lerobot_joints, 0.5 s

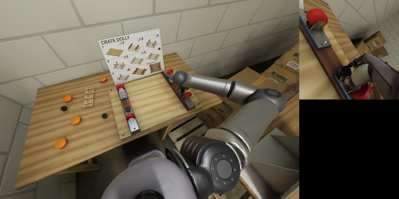R joints 113 83 53 119 -128 -92 116, 412 -387 66, 1 1 -100, 22 -97 -1, 15, tips 12 20 104, 14 57 105, 5 38 52, -9 36 47. Torso joints 734. Base. Head -23 57. Camera 115 -30 593, 50 -21 -84, -39 -92 0
{"j1.pos": 113.3, "j2.pos": 83.3, "j3.pos": 53.1, "j4.pos": 118.7, "j5.pos": -128.3, "j6.pos": -91.6, "j7.pos": 115.8, "grip.pos": 18, "thumb_x.pos": 11.7, "thumb_y.pos": 20.4, "thumb_z.pos": 104.2, "index_x.pos": 13.5, "index_y.pos": 57.4, "index_z.pos": 105.4, "middle_x.pos": 5.3, "middle_y.pos": 37.8, "middle_z.pos": 52.4, "ring_x.pos": -8.6, "ring_y.pos": 36.0, "ring_z.pos": 46.7, "t1.pos": 733.9, "forward.pos": 0.0, "left.pos": 0.0, "turn_left.pos": 0.0, "pan.pos": -22.8, "tilt.pos": 57.3}

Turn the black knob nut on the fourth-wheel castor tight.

{"j1.pos": 111.3, "j2.pos": 73.4, "j3.pos": 53.7, "j4.pos": 109.4, "j5.pos": -114.7, "j6.pos": -100.3, "j7.pos": 137.6, "grip.pos": 0, "thumb_x.pos": 20.8, "thumb_y.pos": 55.9, "thumb_z.pos": 87.8, "index_x.pos": 19.1, "index_y.pos": 21.8, "index_z.pos": 86.5, "middle_x.pos": 5.3, "middle_y.pos": 37.8, "middle_z.pos": 52.3, "ring_x.pos": -8.6, "ring_y.pos": 36.0, "ring_z.pos": 46.6, "t1.pos": 733.9, "forward.pos": -0.1, "left.pos": 0.1, "turn_left.pos": 0.0, "pan.pos": -22.8, "tilt.pos": 57.3}
